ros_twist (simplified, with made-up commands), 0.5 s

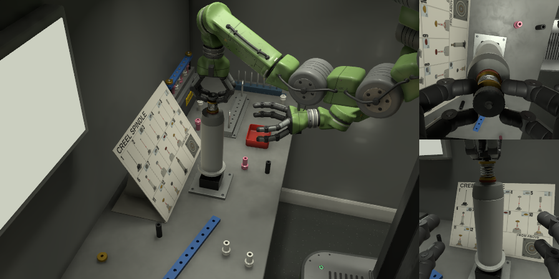R 465 -40 1030, 98 18 -9, 18 -98 0, 112, tips 18 -64 146, 18 64 147, -18 64 147, -18 -64 146. L 607 -11 1112, 0 0 -100, -100 -2 0, 23, tips 19 19 130, 18 -19 131, -18 -19 130, -18 20 131. Base. Camera 415 1080 1812, 14 -78 -61, -98 -19 1

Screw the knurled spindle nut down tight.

right_twist: {linear: {x: 0.000, y: 0.000, z: 0.000}, angular: {x: 0.00, y: 0.00, z: 0.00}}
right_gripper: {position: 0.112}
right_thumb: {thumb_x: 0.000, thumb_y: 0.000, thumb_z: 0.000}
right_index: {index_x: 0.000, index_y: 0.000, index_z: 0.000}
right_middle: {middle_x: 0.000, middle_y: 0.000, middle_z: 0.000}
right_ring: {ring_x: 0.000, ring_y: 0.000, ring_z: 0.000}
left_twist: {linear: {x: 0.000, y: -0.002, z: -0.002}, angular: {x: 0.00, y: -0.01, z: -0.14}}
left_gripper: {position: 0.011}
left_thumb: {thumb_x: 0.000, thumb_y: -0.012, thumb_z: 0.000}
left_index: {index_x: 0.000, index_y: 0.015, index_z: 0.000}
left_middle: {middle_x: 0.000, middle_y: 0.014, middle_z: 0.000}
left_ring: {ring_x: 0.000, ring_y: -0.015, ring_z: 0.000}
cmd_vel: {linear: {x: 0.000, y: 0.000}, angular: {z: 0.000}}
